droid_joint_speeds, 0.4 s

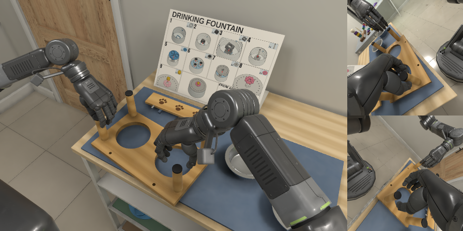R joints 82 56 -66 116 113 -76 -41, 373 -148 160, 0 0 -100, -15 99 0, 47, tips 15 16 124, 21 77 125, 4 78 125, -13 78 122, -28 80 109. L joints 67 49 -55 107 103 -81 -45, 413 150 108, -1 0 -100, 13 99 0, 20, tips 15 -29 124, 21 -65 126, 4 -63 125, -12 -59 122, -28 -61 109. Torso joints 239. Base. Camera 64 -334 681, 59 37 -71, 51 -86 -2

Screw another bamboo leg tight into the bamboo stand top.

[-0.20, 0.04, -0.07, 0.04, -0.16, 0.15, -0.10, 0.61, 0.000, 0.014, 0.000, 0.000, -0.009, 0.000, 0.000, -0.006, 0.000, 0.000, -0.008, 0.000, 0.000, -0.008, 0.000, -0.03, 0.08, 0.02, 0.13, -0.11, 0.14, 0.26, 0.80, -0.003, 0.010, 0.002, 0.000, -0.008, 0.002, 0.000, 0.000, 0.000, 0.000, 0.000, 0.000, 0.000, 0.000, 0.000, 0.000, 0.000, 0.000, 0.000]
